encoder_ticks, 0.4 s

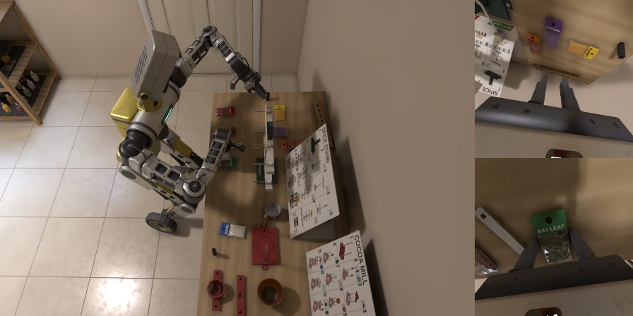R joints 76 15 -89 104 -103 91 70, 358 7 18, -1 0 -100, 33 -95 0, 63. L joints 116 76 -101 126 72 -72 67, 464 301 215, 64 0 -77, -19 97 -16, 26. Torso joints 283. Base. Camera 720 -801 1402, -19 51 -84, 95 30 -4
2913,2220,1038,3235,873,3083,2844,63,3363,2917,900,3480,2868,1228,2815,26,283,0,0,2048

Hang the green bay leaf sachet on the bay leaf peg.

2909,2222,1034,3236,866,3076,2844,58,3363,2917,900,3480,2868,1228,2815,26,283,0,0,2048
